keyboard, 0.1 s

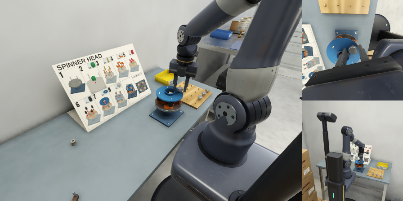R 141 355 579, 0 100 0, 93 0 -37, 35. Base. Camera 1314, 2 60 80, 100 -3 0

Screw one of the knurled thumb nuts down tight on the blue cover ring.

> q13
